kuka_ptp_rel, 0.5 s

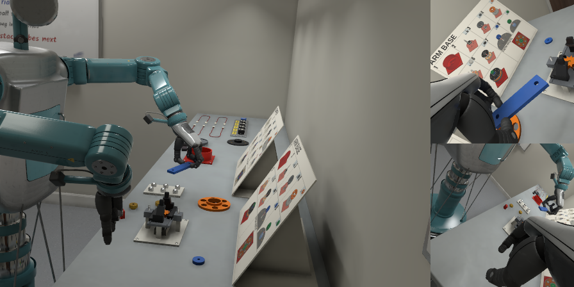R joints 96 65 -94 72 128 -87 -97, 471 -395 143, 0 0 -100, -18 98 0, 20, tips 15 22 124, 15 72 126, 7 43 74. L joints 103 36 -105 104 60 -52 55, 547 93 134, 0 0 -100, -90 45 0, 12, tips 18 -28 107, 18 -65 108, 6 -45 63. Torso joints 281. Base. Camera 733 -1152 533, -8 97 -24, 99 10 7

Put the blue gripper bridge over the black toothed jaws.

R: PTP_REL {A1 -0.04, A2 0.08, A3 0.00, A4 0.13, A5 -0.02, A6 0.07, A7 0.02}
R: GRIP(20.1)
L: PTP_REL {A1 -6.22, A2 -16.53, A3 7.89, A4 -24.28, A5 37.36, A6 4.12, A7 -67.53}
L: GRIP(0.0)
